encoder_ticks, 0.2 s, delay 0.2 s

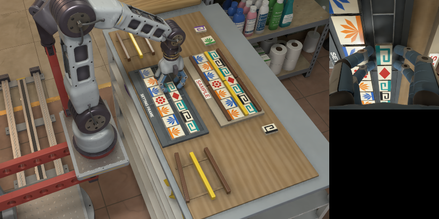R joints -7 -3 131 0 52 7, 655 41 41, 0 0 -100, 100 0 0, 40, tips 18 -28 147, 18 28 147, -18 28 147, -18 -28 146. Torso joints 245. Base. Camera 245 -946 1165, 23 60 -77, 93 -36 0
1967,2011,3539,2046,2641,2129,40,18,-28,147,18,28,147,-18,28,147,-18,-28,146,245,0,0,2048

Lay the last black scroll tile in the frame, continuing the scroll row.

2044,2036,3463,2047,2691,2180,45,18,-30,147,18,30,147,-18,30,147,-18,-30,146,245,0,0,2048
